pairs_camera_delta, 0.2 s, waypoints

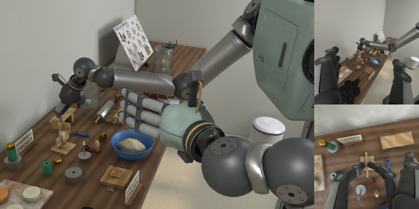R -366 32 1235, -51 66 55, 35 -42 84, 4, tips 0 -12 145, 23 92 138, 0 9 146, -23 91 138. L 9 0 617, -37 -34 86, 92 -2 39, 126, tips 0 76 145, 23 -74 147, 0 -74 147, -23 -74 147. Base. Camera 792, 6 -88 -47

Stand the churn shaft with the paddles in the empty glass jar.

R: position x=+0 y=-7 z=-4 grip=-4 thumb thumb_x=+0 thumb_y=+4 thumb_z=-1 index index_x=+0 index_y=-2 index_z=+1 middle middle_x=+0 middle_y=-5 middle_z=-2 ring ring_x=+0 ring_y=-3 ring_z=+2 | L: position x=+0 y=+0 z=+0 | base forward=+0 left=+0 turn_left=+0.0
